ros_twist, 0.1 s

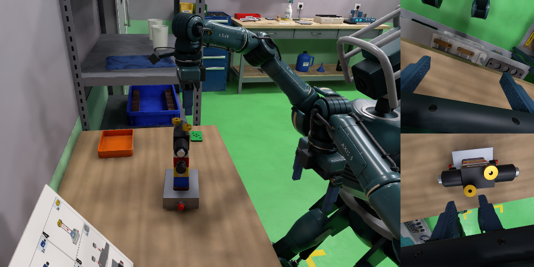R 531 -165 320, -1 0 -100, -14 -99 0, 36. L 290 94 188, 0 0 -100, 0 100 0, 110. Base. Camera 734 556 646, -28 -83 -48, -95 30 3

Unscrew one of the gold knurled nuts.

right_twist: {linear: {x: -0.001, y: -0.010, z: -0.060}, angular: {x: 0.00, y: 0.00, z: -0.45}}
right_gripper: {position: 0.036}
left_twist: {linear: {x: 0.000, y: 0.000, z: 0.000}, angular: {x: 0.00, y: 0.00, z: 0.00}}
left_gripper: {position: 0.110}
cmd_vel: {linear: {x: 0.000, y: 0.000}, angular: {z: 0.00}}
